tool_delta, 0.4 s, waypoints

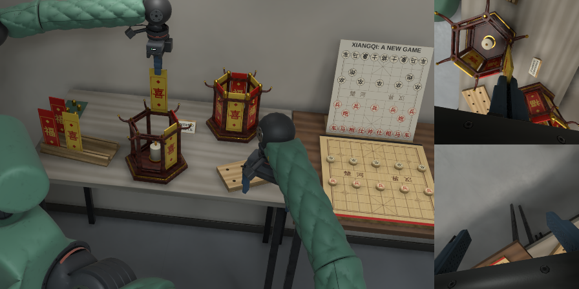R 168 957 983, 0 100 -1, -86 1 51, 110. L -149 914 1504, 0 100 0, 13 0 99, 3. Base. Camera 1256, 3 63 78, 100 -4 0

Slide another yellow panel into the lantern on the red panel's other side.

R500500500 L500500586500500500497
